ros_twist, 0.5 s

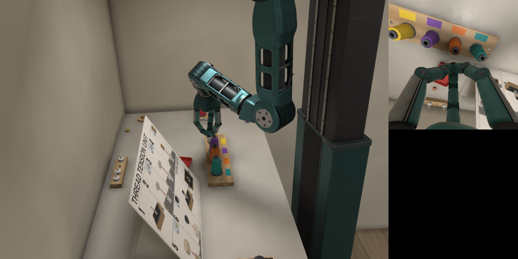R 185 -254 142, 1 0 -100, 42 91 0, 0, tips 0 -8 152, 7 4 152, -7 4 151. Base. Camera 426 949 822, -14 -87 -48, -98 19 -6

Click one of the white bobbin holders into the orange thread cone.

twist: {linear: {x: -0.028, y: 0.009, z: 0.000}, angular: {x: 0.00, y: 0.00, z: -0.14}}
gripper: {position: 0.000}
thumb: {thumb_x: 0.000, thumb_y: -0.008, thumb_z: 0.006}
index: {index_x: 0.011, index_y: 0.006, index_z: 0.008}
middle: {middle_x: -0.011, middle_y: 0.006, middle_z: 0.010}
cmd_vel: {linear: {x: 0.000, y: 0.000}, angular: {z: 0.000}}
